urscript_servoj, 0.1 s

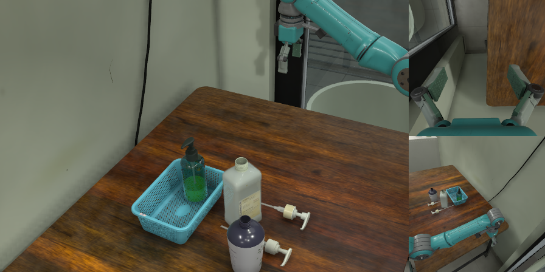R joints 14 46 69 0 -115 -14, 1001 -181 873, 0 0 -100, 0 100 0, 96. Camera 539 1030 1576, 44 -67 -60, -86 -50 -7
servoj([0.2527, 0.7955, 1.2123, 0.0002, -2.0068, -0.2525])
rq_move(0)

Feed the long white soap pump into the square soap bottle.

servoj([0.2532, 0.7959, 1.2104, 0.0002, -2.0063, -0.2531])
